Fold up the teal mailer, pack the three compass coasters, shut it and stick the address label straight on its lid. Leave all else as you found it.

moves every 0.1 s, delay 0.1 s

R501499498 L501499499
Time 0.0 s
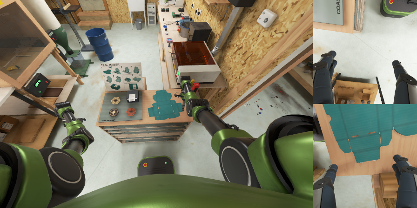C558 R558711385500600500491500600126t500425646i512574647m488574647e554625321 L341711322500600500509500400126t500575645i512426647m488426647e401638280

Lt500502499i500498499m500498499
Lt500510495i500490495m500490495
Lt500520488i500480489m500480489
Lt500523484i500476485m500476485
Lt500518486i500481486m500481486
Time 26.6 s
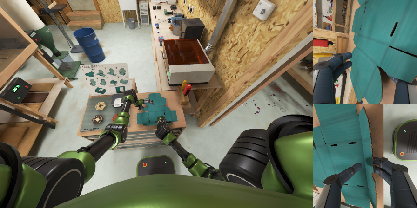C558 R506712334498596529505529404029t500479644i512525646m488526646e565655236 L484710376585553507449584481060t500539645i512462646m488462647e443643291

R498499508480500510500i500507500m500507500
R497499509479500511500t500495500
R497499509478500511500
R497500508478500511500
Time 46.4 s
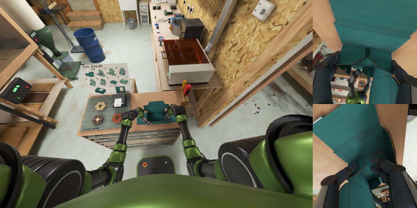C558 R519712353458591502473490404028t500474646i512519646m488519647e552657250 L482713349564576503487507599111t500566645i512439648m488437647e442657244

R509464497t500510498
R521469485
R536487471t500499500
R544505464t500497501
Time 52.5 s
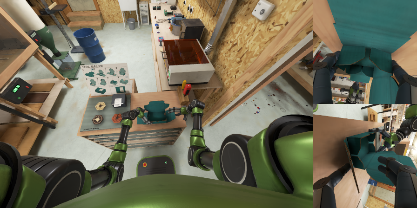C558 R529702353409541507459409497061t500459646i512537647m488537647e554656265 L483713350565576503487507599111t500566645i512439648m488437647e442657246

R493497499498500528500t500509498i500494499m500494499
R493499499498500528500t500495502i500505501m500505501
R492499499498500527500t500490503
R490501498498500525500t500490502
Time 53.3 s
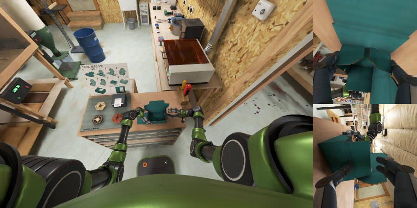C558 R525700353401487506513401501053t500465645i512534647m488534647e558654274 L482713350565576503487507599111t500564646i512437648m488436647e442657245

hold
R498503499500500501500t500497500i500497500m500496500
R499505499t500504499i500496499
R499507499t500506499i500496499m500496499
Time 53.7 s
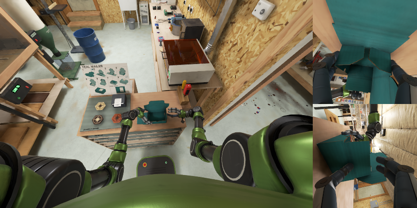C558 R525700353401485506515401501051t500465645i512533647m488533647e558654275 L482713350565576504487507599111t500564646i512437647m488436647e442657245

R498507499500500498500
R496506498501499489500
R494505498502499479500t500504500i500495500m500496500 Lt500476503m500523502
R492504498502500471500t500503500i500494500m500495500 Lt500479504i500521503m500521503
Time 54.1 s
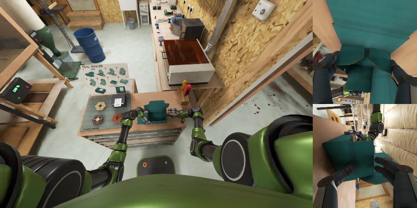C558 R524702352401491506509400501041t500472644i512530646m488530646e559654275 L483713350565576504487507599111t500564646i512437647m488436647e442657245

R491503499503500467500t500505500i500494500m500494500 Lt500483503i500516502m500517502
R490502499503501467500t500496502i500501501m500501501 L500506497t500488503i500512502m500513502
R490502499503500468500t500493502i500504501m500504501 L500506499t500492502i500508502m500509502
R489502499502500468500t500492502i500504501 L500505500t500497501i500503501m500503501
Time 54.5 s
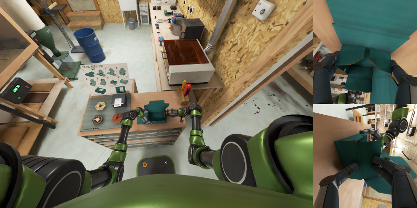C558 R522704352404527506473404498036t500474645i512527646m488526646e555656266 L483713350565576504487507599112t500565646i512437647m488436647e442657245

R488502499502500467500t500496500i500503501 L500504501t500501500i500499500m500499500
R488502499503500465500t500499500 Lt500502500i500499500m500499500
R488502499504500463500t500502500m500499500 Lt500501500
R489503498504500462500t500502500
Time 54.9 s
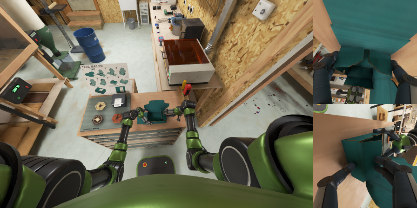C558 R519706352421560507439421495044t500468646i512531647m488529647e552657261 L483714350565576503487508599117t500568646i512434647m488433646e442657246

R490504498503500463500t500504500i500496500m500497500
R492505498503500465500t500505498i500496499m500497499 Lt500498501m500502501
R494505499503500467500t500507498i500493499m500495499 Li500502501
R496506500503500469500t500505499i500495499 Lt500497501m500503501
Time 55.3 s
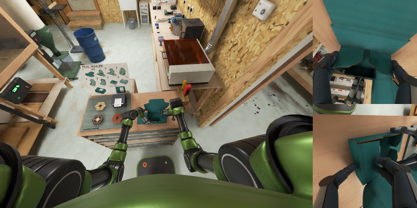C558 R517708351452587509412452493037t500473645i512529647m488526646e550657261 L483714350565576503487507599119t500569646i512434647m488432646e442657246

R497507500503500471500
R498509499502500474500t500501500m500499500 Lt500496501
R499509499502500478500 Li500503501m500504502
R500507499501500485500
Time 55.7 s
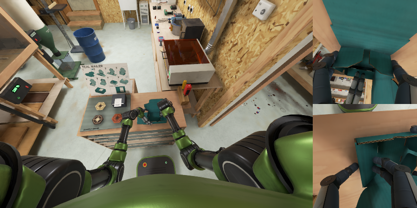C558 R517711352482598512402483492031t500477644i512526646m488523646e546656264 L483714350565576503487507599119t500568646i512434647m488432646e442657246

Lt500496502m500505502
Li500503501
Rt500503500i500496500m500497500 Lt500495502
Lt500498501i500499500m500503501
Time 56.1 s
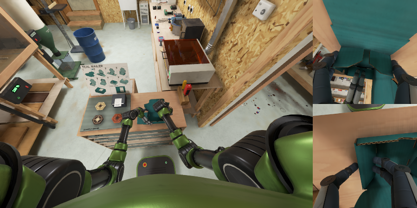C558 R517712352492599513401493492031t500477644i512526646m488523646e544656266 L483714350565576503487507599119t500569646i512434648m488432647e442657246

Ri500496500 Lt500496501i500502500m500504501
Rt500503500i500495500m500497500 Lt500492502i500505501m500506502
Lt500490502i500507501m500508502
Rt500503499i500495499m500496499
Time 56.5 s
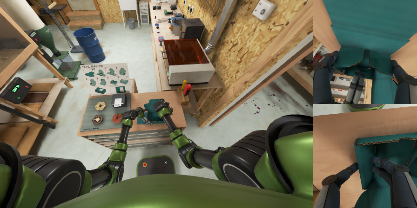C558 R517712352492599513401493492026t500479645i512524646m488521646e544656266 L483714350565576503487507599117t500568646i512434647m488432647e442657246

Rt500503499i500495499 Lt500493501i500505501
Rm500496499 Lt500496501i500503501m500505501
Rt500503499i500495499 Lt500498501i500502501m500504501
Rt500502500i500496499m500498500 Lt500500501i500500501m500502501
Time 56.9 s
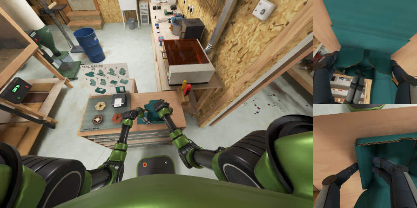C558 R517712352492599513401493492025t500480644i512523646m488520646e544656266 L483714350565576503487508599116t500567646i512434647m488433647e442657246

R500501499501500499500t500503499m500497499 Lt500497501i500503501m500504501
R499503499501501494500t500505499i500494499m500495499 Lt500488503i500509502m500511503
R498505499501501490500t500507498i500492498m500494499 Lt500477503i500518502m500519503
R498508499501500491500t500508498m500494499 Lt500472503i500522503m500523504
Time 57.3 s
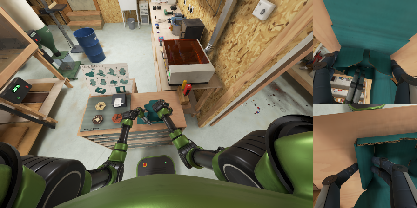C558 R517712352495599513400496492023t500481644i512522646m488519646e544656267 L483714350565576503487507599114t500566647i512435648m488433647e442657246

R499509500499500494500t500509497i500493498m500494498
R501508500496500499500t500510497i500494499m500495499 Lt500476502i500520502m500522503
R502506501493500502500t500511496i500495499m500495499 Lt500478502i500519502m500521503
R503506500493500503500 Lt500480502i500518502m500519503
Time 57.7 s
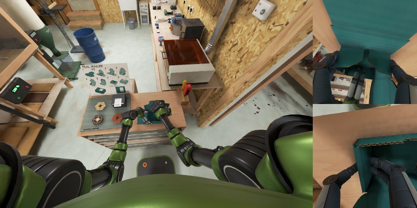C558 R517714352502599512400502493017t500482644i512517645m488516645e542655269 L483714350565576503487508599112t500564647i512436648m488434647e442657246

R503506500t500512496i500494498m500494498 Lt500481503i500516502m500517503
R503506500i500492498m500492498 Lt500483503i500514502m500515503
Rt500512496m500491498 Lt500485503i500512502m500514503
Ri500490497m500490498 Lt500486503m500513503
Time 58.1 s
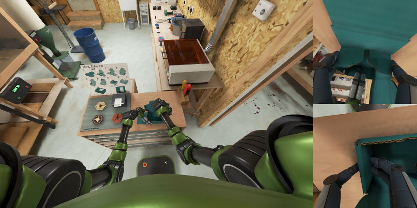C558 R518714352499600507400500492016t500484643i512518645m488517645e541655271 L483714350565576502487508599112t500565646i512436648m488434647e442657246

R502505499 Lt500487503i500511502m500512502
R502506499t500513495i500488496m500488497
hold
Rt500514494i500487496m500487496
hold
Rt500516494i500486496m500486496
Rt500517493i500485495m500485495
hold
Rt500518492i500484494m500484495
hold
hold
L501498499
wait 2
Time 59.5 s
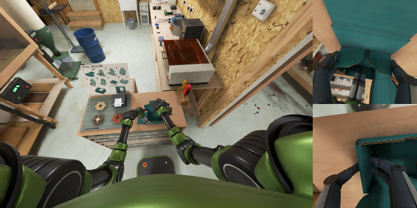C558 R518714352499600507400499493015t500485643i512518645m488517645e542655271 L483714350565576503487508599113t500566646i512436648m488434647e443657246

hold
Li500510502
R500504499t500513495i500488496m500488497 Lt500494501i500505501m500505501
R499501499t500509497i500491497m500491498 Lt500501500i500499500m500499500
R498502499t500506498i500493498m500494499
R498503499t500505499i500495499m500496500 Lt500499500
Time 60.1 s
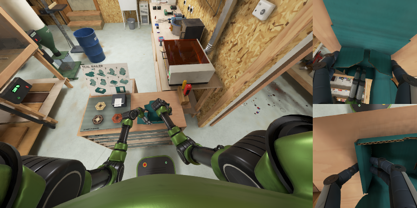C558 R517714352499600507400499493016t500484643i512518645m488516645e541655271 L483714350565576503487508599116t500567646i512435647m488433647e442657246

R498506499t500504499i500497499m500497500 Li500501500m500501500
R498508499t500503500i500498500m500499501
R499509499t500503500i500499500m500500501 Lt500498501
Rt500506498i500498500m500498500 Lt500497502m500502501
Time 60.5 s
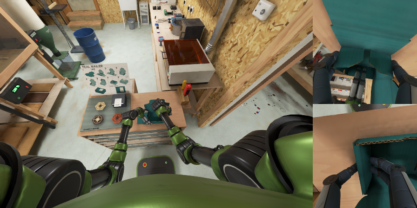C558 R517715352499600507400500493019t500481644i512517645m488517645e541655271 L483714350565576503487508599117t500568645i512435647m488433646e442657246

Rt500515494i500492498m500491497 Li500502501
R501504499t500523489i500485495m500484494 Lm500503501
R502504499m500484494 Lt500496501
R503503499 Lt500498501i500501500
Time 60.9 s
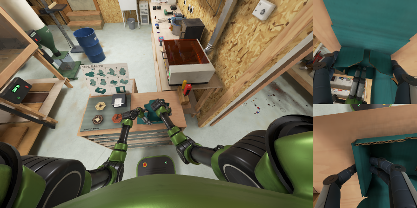C558 R517715352499600507400500493017t500482644i512517645m488516645e541655271 L483714350565576503487507599118t500568646i512434648m488433647e442657245

R503502499 Lt500494501i500503500m500505501
R504502499 Lt500492502i500505501m500506502
hold
R504501499 Lt500494502
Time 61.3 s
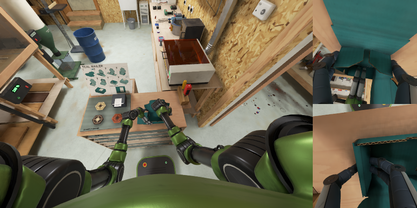C558 R518715352499600507400499492015t500484643i512517645m488516645e542655271 L483714350565576503487507599115t500567646i512435647m488433647e443657245

Lt500496501i500503501m500505501
R502502499
hold
hold
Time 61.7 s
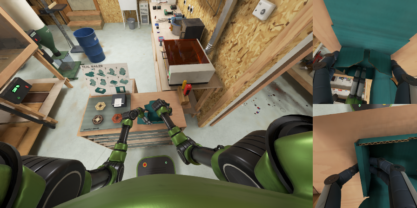C558 R518716352499600507400499492012t500486643i512515644m488515644e542655270 L483714349565576503487507599115t500567646i512435648m488434647e442657245

R500502499
Lt500496501i500503500m500504501
Rt500518492i500488496m500486495 Lt500497501m500503501
Li500502500
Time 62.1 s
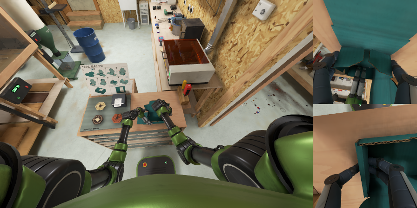C558 R518716352499600507400500493009t500487642i512513644m488513644e541655271 L483714349565576503487507599115t500567646i512435647m488434647e442657245

R500501499
Rt500516493i500490497m500489496 Lt500498500i500501500
Lm500502500
R500501499m500488496
R500502498500501500500t500513495i500492497m500491497 Lm500501500
Rt500509496i500495498m500493498 Lt500499500i500500501
Rt500505498i500497499m500496499
